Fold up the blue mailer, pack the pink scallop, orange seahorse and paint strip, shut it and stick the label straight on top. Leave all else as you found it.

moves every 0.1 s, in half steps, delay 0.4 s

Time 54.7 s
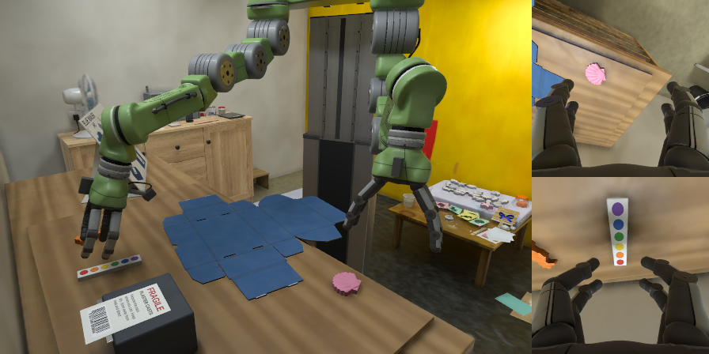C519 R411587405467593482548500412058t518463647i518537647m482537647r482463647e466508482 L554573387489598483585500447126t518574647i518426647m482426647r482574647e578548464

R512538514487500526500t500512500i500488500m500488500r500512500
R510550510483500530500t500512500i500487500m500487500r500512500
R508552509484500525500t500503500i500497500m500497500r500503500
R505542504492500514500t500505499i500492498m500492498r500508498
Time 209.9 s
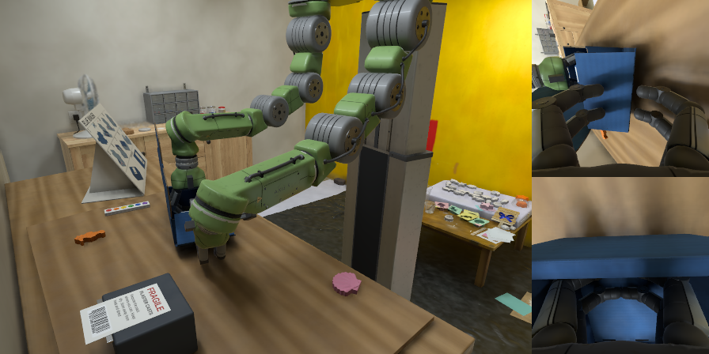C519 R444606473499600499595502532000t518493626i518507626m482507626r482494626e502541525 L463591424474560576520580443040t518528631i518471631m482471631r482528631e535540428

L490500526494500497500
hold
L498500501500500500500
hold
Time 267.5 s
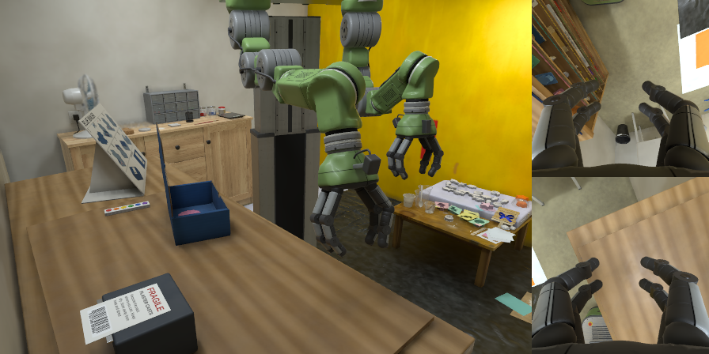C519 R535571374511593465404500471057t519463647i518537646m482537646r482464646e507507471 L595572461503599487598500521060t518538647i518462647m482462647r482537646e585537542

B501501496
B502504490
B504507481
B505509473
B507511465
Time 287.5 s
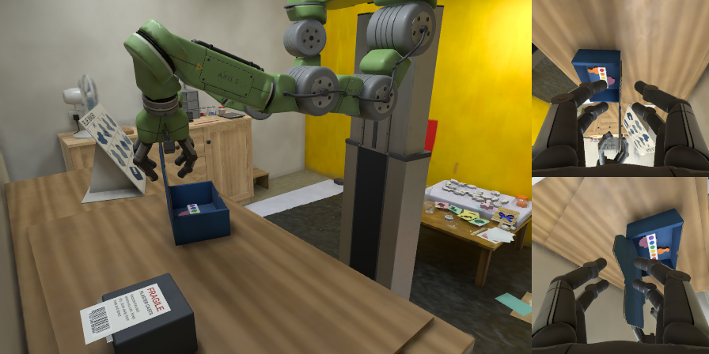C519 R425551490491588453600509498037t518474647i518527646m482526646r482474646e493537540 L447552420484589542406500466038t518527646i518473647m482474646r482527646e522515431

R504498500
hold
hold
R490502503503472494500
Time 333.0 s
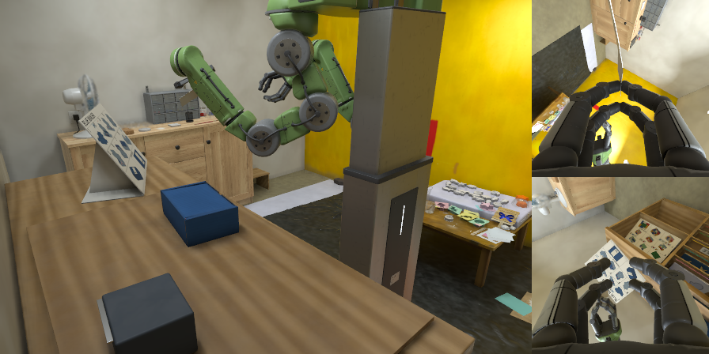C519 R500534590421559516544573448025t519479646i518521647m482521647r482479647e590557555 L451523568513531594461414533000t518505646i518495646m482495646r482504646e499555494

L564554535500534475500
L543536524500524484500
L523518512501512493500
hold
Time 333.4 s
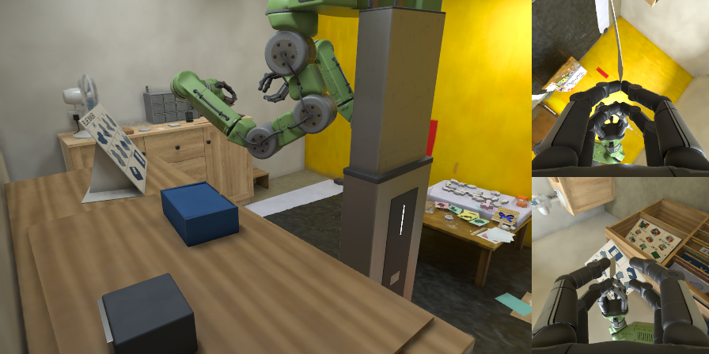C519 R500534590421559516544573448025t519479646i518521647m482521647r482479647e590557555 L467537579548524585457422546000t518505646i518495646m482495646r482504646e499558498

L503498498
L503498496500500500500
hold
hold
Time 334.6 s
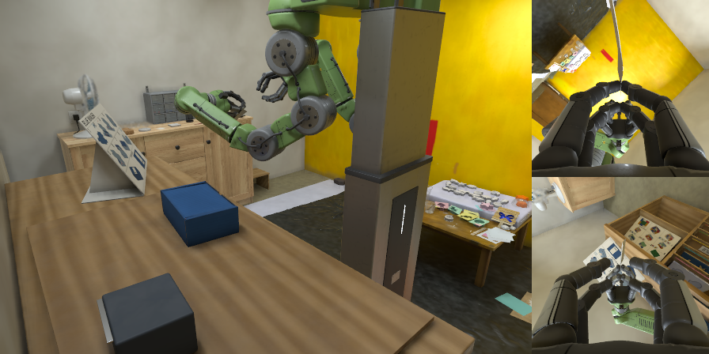C519 R497534589420559513546573450025t519479646i518521647m482521647r482479647e589557556 L473543581559518579454427551000t518505646i518495646m482495646r482504647e500560499

B506489561
L503498501 B506488567
B506488572
B506487576
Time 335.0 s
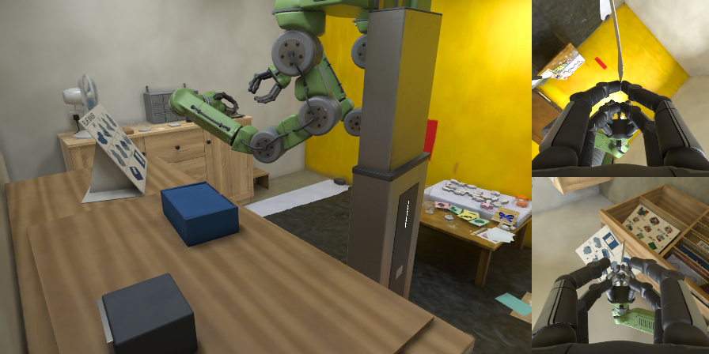C519 R489534582419559503552573456025t519479646i518521647m482521647r482479647e584557560 L466543572549518585448427545000t518505646i518495646m482495646r482504647e502560494

B507486580
B508486583
B508485587
B508485588
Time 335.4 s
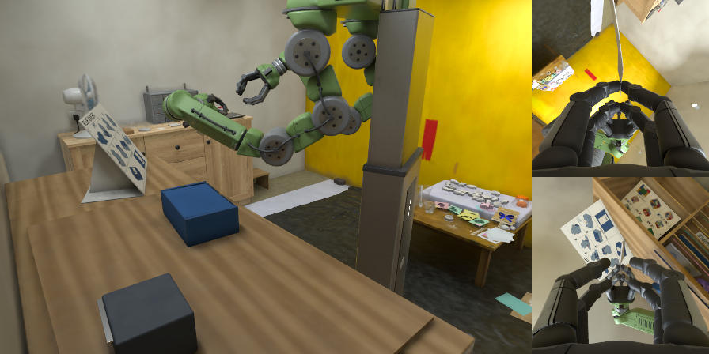C519 R478534571420559488559573466025t519479646i518521647m482521647r482479647e576557567 L457543556531518593441427534000t518505646i518495646m482495646r482504646e508560487

B508485589
B508485589
B508485589
B508485589
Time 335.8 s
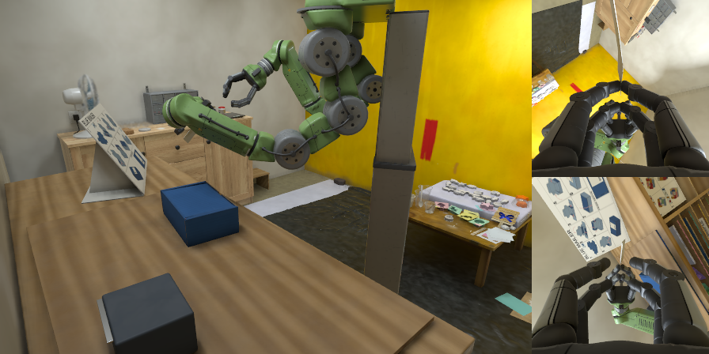C519 R467534553425559469565573482025t519479646i518521647m482521647r482479647e563557573 L451543534508518598434427519000t518505646i518495646m482495646r482504647e516560479

B508485586
B508485584
B507486580
B507487576
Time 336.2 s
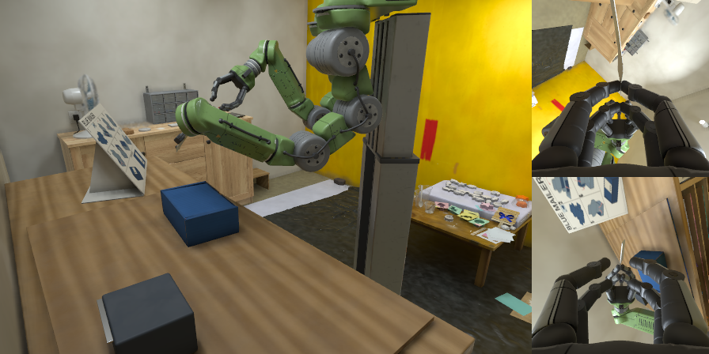C519 R461534533436559451568573499025t519479646i518521647m482521647r482479647e549557577 L449543510483518597432427502000t518505646i518495646m482495646r482504647e527560473

B506488572
B506489567
B505490562
B505490555
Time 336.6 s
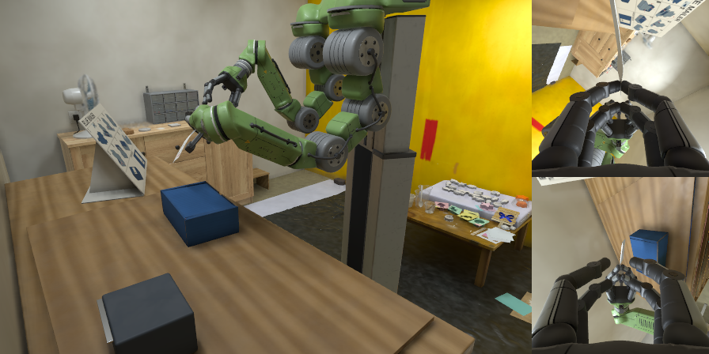C519 R459534513449559437566573515025t519479646i518521647m482521647r482479647e534557576 L454543489461518590433427486000t518505646i518495646m482495646r482504647e538560471

B504491549
B503492541
B503494535
B502495527
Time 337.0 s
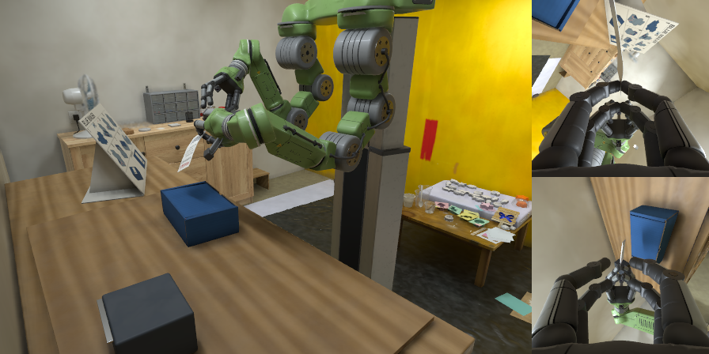C519 R462534497461559429562573527025t519479646i518521647m482521647r482479647e524557573 L461543472445518581437427474000t518505646i518495646m482495646r482504647e547560470

B502497519
B501498511
hold
hold
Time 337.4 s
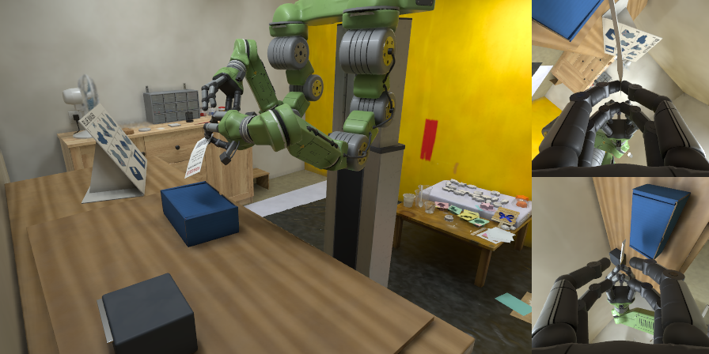C519 R465534489470559425559573534025t519479646i518521647m482521647r482479647e517557571 L467543463436518574441427467000t518505646i518495646m482495646r482504647e553560472

hold
R499508494497502499500
R495520480494504497500
R490538462490506494500
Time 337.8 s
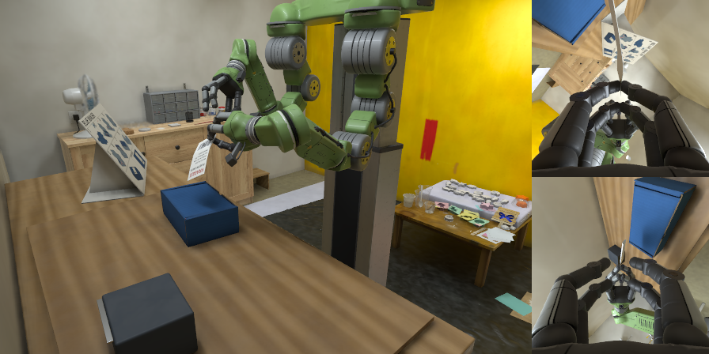C519 R465534486472559424558573535025t519479646i518521647m482521647r482479647e515557569 L468543461434518573442427465000t518505646i518495646m482495646r482504646e555560472

R487552448487508493500
R483552445488508495500
R485542449492506498500
R485532458
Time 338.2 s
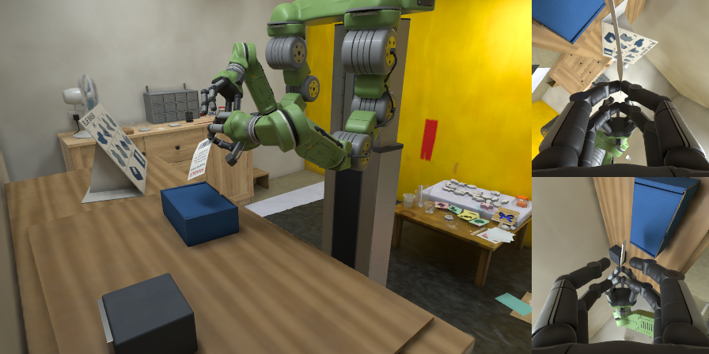C519 R465536483471557423560573532025t519479646i518521647m482521647r482479647e515559569 L468543461434518573442427465000t518505646i518495646m482495646r482504647e555560472

R489526465
R491518473
R494512481
R496508489
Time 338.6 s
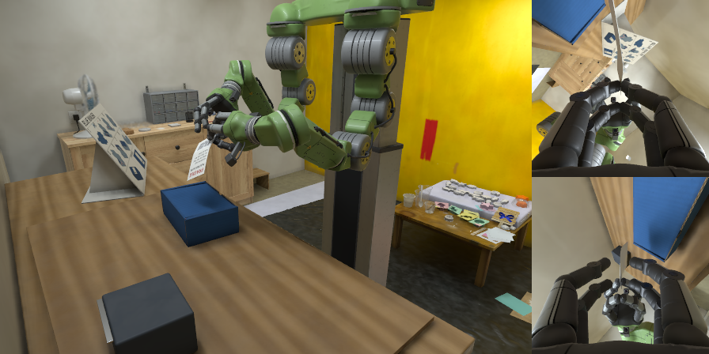C519 R461546472470553421564573525025t519479646i518521647m482521647r482479647e514564568 L468543461434518573442427465000t518505646i518495646m482495646r482504647e555560472

hold
hold
hold
hold
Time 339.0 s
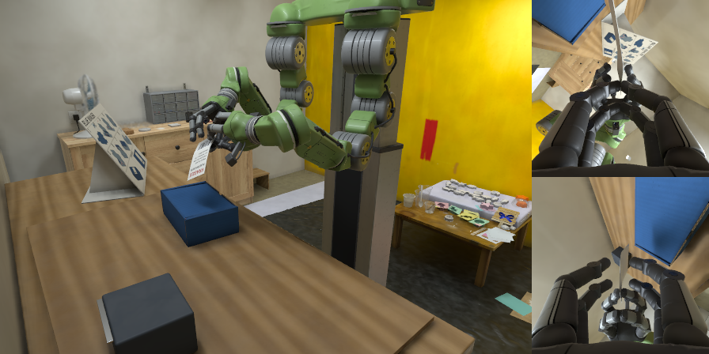C519 R459550467469553421564573524025t519479646i518521647m482521647r482479647e513565565 L468543461434518573442427465000t518505646i518495646m482495646r482504647e555560472

hold
R503496501
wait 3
R499500503t500505500i500495500m500495500r500505500
R499502503
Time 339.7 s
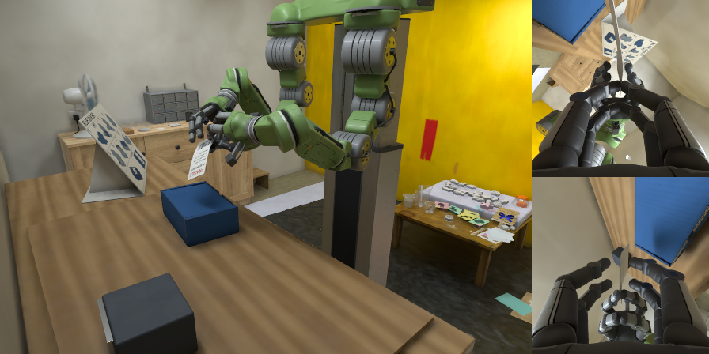C519 R459550466469553421563573524025t519479646i518521647m482521647r482479647e512566565 L468543461434518573442427465000t518505646i518495646m482495646r482504647e555560472

Ri500495500m500495500r500505500
Rt500505500i500495500m500495500r500505500
Ri500495500m500495500r500505500
Rt500505500i500495500m500495500r500505500
Rt500505500i500495500m500495500r500505500
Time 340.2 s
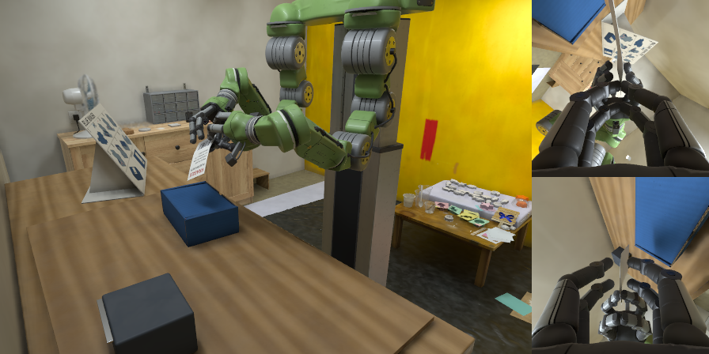C519 R459550466469553421563573524017t519483646i518517647m482517647r482483647e512566565 L468543461434518573442427465000t518505646i518495646m482495646r482504647e555560472

Rt500505500i500495500m500495500r500505500
Rt500505500i500495500m500495500r500505500
Rt500505500i500494500m500495500r500505500
Rt500503499i500494498m500495498r500506498
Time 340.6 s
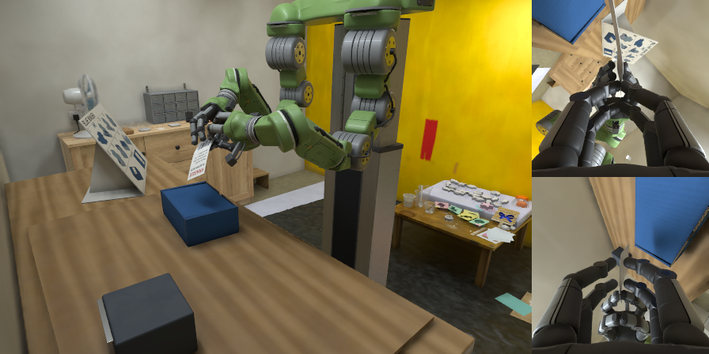C519 R459550466469553421563573524007t519488646i518512647m482512647r482489647e512566565 L468543461434518573442427465000t518505646i518495646m482495646r482504646e555560472

Rt500509495i500485492m500486493r500514492
Rt500514491i500478486m500478487r500523486
Rt500515491i500477486m500477486r500523486
Ri500479488m500479488 Lt500485492i501523487m500524486r500475485
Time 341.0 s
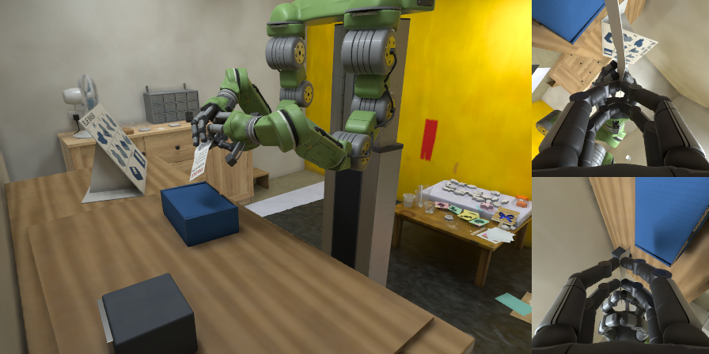C519 R459550466469553421563573524000t519493647i518507648m482507647r482493647e512566565 L468543461434518573442427465000t518505646i518495646m482495646r482504646e555560472

L503498501t500495497i500508496m500509496r500491496
L505498497t500501500i500499500m500499500r500501500
Lt500501500i500499500m500499500r500501500
Lt500502500i500498500m500499500r500501500
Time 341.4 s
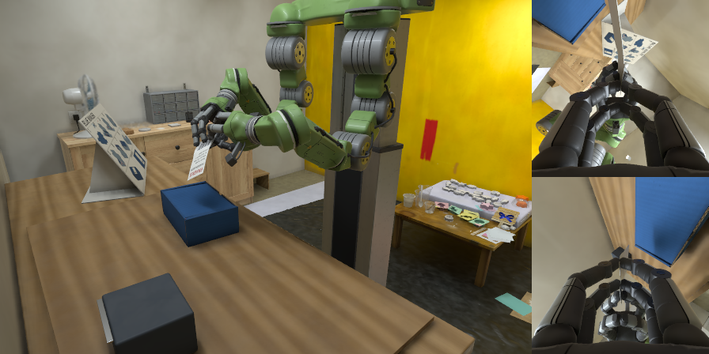C519 R459550466469553421563573524000t519494645i518505646m482505645r482494646e512566565 L468543461434518573441427465000t518505646i518495646m482495646r482504647e555560472

Lt500502500m500498500r500502500
Lt500506500i500495499m500495499r500506499
Lt500511500i500488499m500489499r500512499
L503498501i500486499m500489500
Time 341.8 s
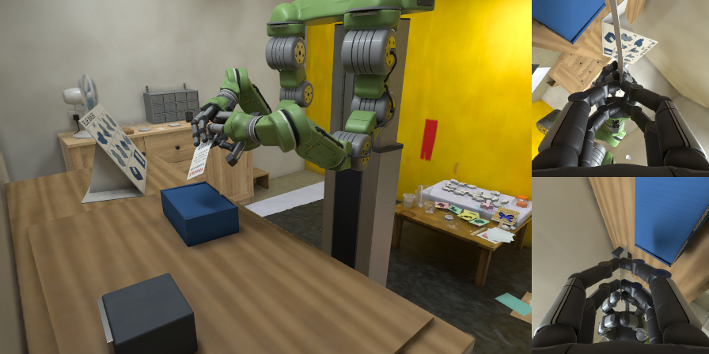C519 R459550466469553421563573524000t519494645i518505646m482505646r482494646e512566565 L469543461434518573442427465000t518507646i518493646m482493647r482507647e555560472

L509496492t500507500i500488499r500508500
L519494485i500491499
Rr500520489 L530492472
L538492462i500495499
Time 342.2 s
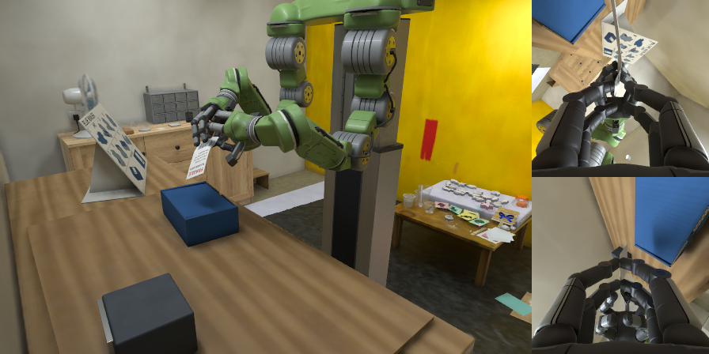C519 R459550466469553421563573524000t519494645i518505646m482505646r482495646e512566565 L469543461434518573442427465014t518515646i518485646m482486646r482514646e555560472

Ri500478488m500475487r500519489 L543492458i500498498
L544492459
R481504515503504501500i500478487m500471484r500515490 L535492469i500504495
Rm500475486r500517489 Li500505499
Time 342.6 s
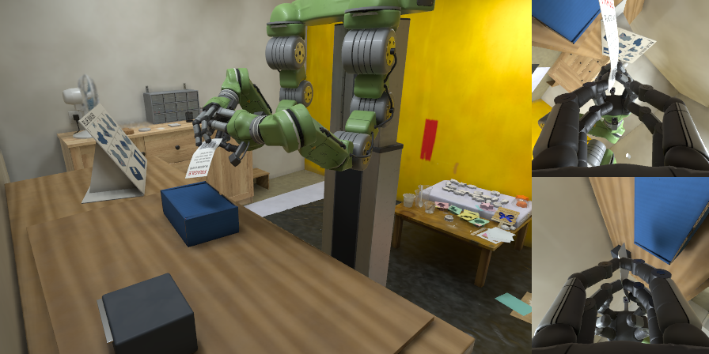C519 R460550465471552420563573525000t518495645i518505646m482509647r482498644e513566565 L471542458434517573442426465028t518520646i518475648m482481646r482519646e555559471

Rt499508496i500488493m500480490r500509494
Rr500510495 Li500504501
R503500501 L498500501499500498500t500499501i500500501m500502500r500498500
R503510505502508508500 L488504495494496490500t500493500i500505500m500505500r500495500
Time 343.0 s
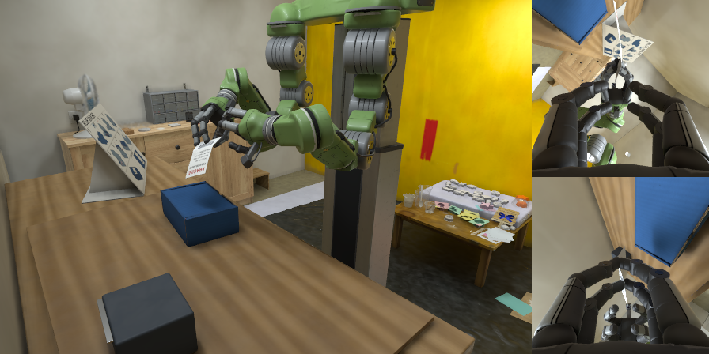C519 R459550466470553421563573525000t520495645i518503645m482510647r482500643e512566565 L478541451433517573442427464028t518520646i518476645m482480646r482520646e556558468

R503526510504516519500 L474512490488490479500t500491500i500510500
R504548516508528535500 L450522480478482464500t500495500i500510500m500505500r500495500
R504564523511538544500t499510495i500487493m500479489r500512494 L430528473469476453500t500496500i500504500m500505500r500495500
R503570526512542550500 L418532468465472446500i500503500m500505500r500495500
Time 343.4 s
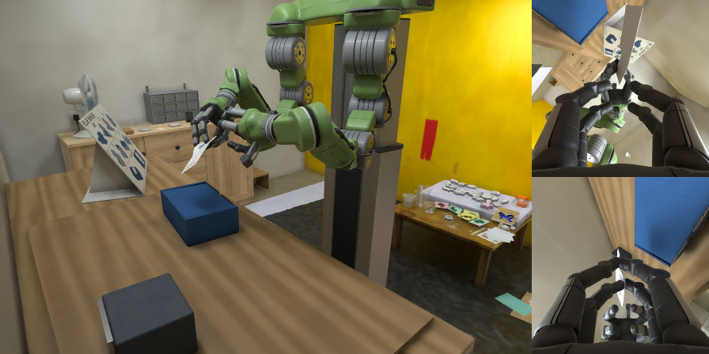C519 R458551466469553421563573524000t520494645i518503645m482509647r482499643e512566565 L477541451434519572441427465024t518519646i518479646m482481646r482519646e555557467

R502568524512540550500t499512494i500484491m500477487r500514492 L418536468466470443500t500495498i500507497m500507497r500493497
R503554517510532542500t499514493i500482490m500475486r500516491 L419538479464470444500t500499500i500502500m500502500r500498500
R502534512506524531500i500481489m500474485r500517490 L425538494464470444500t500496499i500506498m500506498r500494498
R500516509503514517500t499512494i500485491m500477488r500514493 L433538519463470443500t500492497i500511495m500511495r500489495
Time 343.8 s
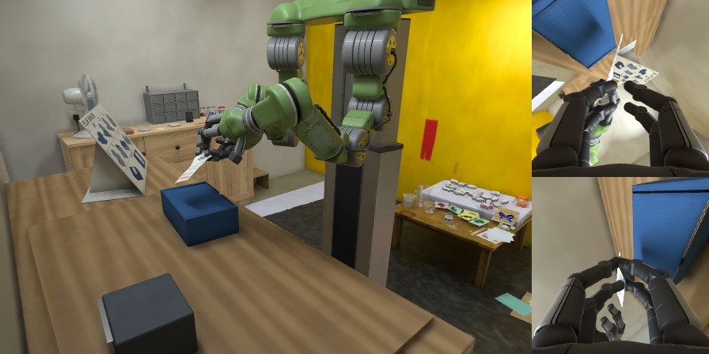C519 R458561470441547434548586518000t520494645i518503644m482509647r482499643e518570572 L466547446434547559427439468008t518511646i518488646m482487647r482513646e550554464

Rt499509496i500489494m500481490r500510495 L442540544464470444500t500502501i500498501m500498501r500502501
L450542570464472444500m500496502
Ri500488494e499502498 L458542584465472446500e431452564
Re499504498 L470534572471478457500e445452557
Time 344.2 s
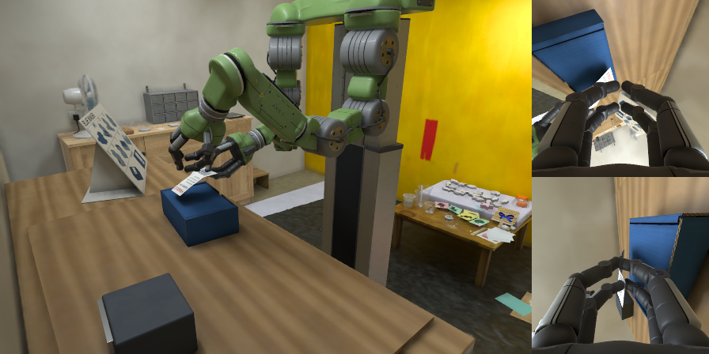C519 R458571473419532451528595516000t520494645i518502644m482509647r482499643e519574577 L450556441451581532414463464000t518508646i518493645m482493645r482507645e535547461

Re499504498 L480524550479486471500e461460540
R503500501 L491512526e478480522
L499502510496498497500e492494509
hold
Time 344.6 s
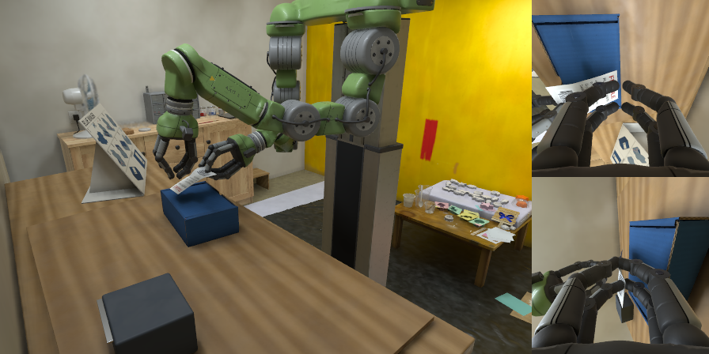C519 R458571474418531452527595516000t520494646i518502644m482509647r482499643e519574576 L441566454483599503413487453004t518510647i518490646m482490646r482510646e519538471

hold
hold
hold
L503500501
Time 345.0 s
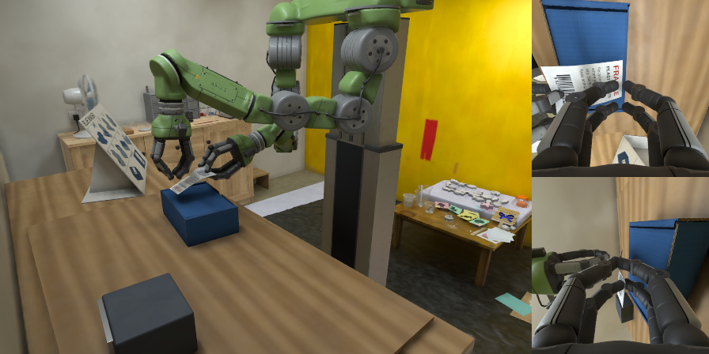C519 R458571474418531452527595516000t520493646i518502645m482509647r482499643e519575577 L439568459493600495414491450005t518510647i518490646m482490646r482510646e514533476

L503500498
hold
Rt499511495
hold
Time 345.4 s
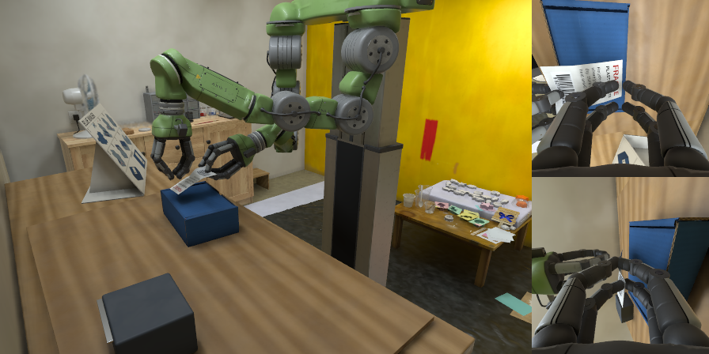C519 R458571474418531452527595516000t520493646i518502644m482509647r482499643e519575576 L439568459492600495414491450005t518510647i518490646m482490646r482510646e514533476

hold
R499512498 L506516503
R495524496 L510534506
R493530495 L513544507500498500500
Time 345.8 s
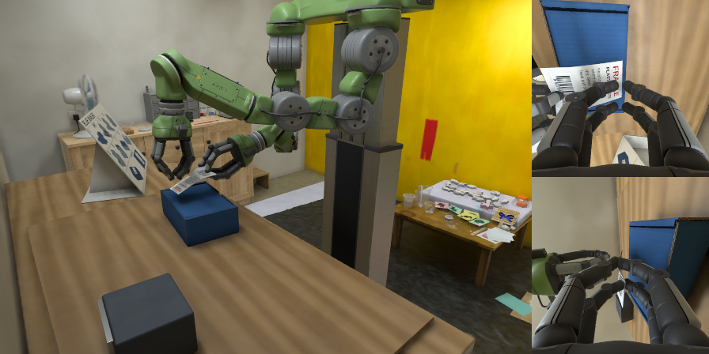C519 R458571474418531452527595516000t520493646i518502644m482509647r482499643e519575576 L439568458492600496414491450005t518510647i518490646m482490646r482510646e515533476

R493528495500498500500 L510538506500498500500
R496520497 L509526504
hold
hold
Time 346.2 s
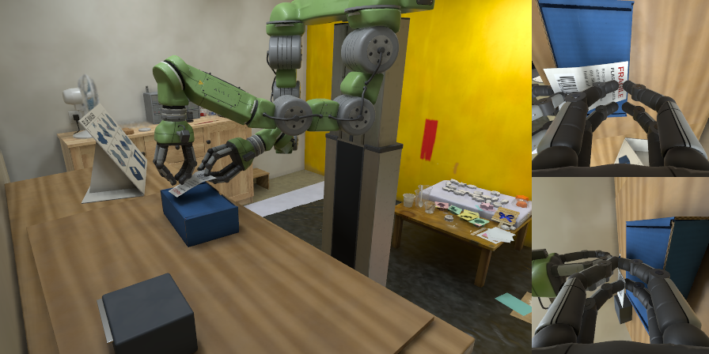C519 R457574473418531452527595516000t520493646i518502644m482509647r482499643e519575576 L440573459492600496414491450005t518510647i518490646m482490646r482510646e516536477

hold
R502498508498504501500
R503498514498506501500
hold
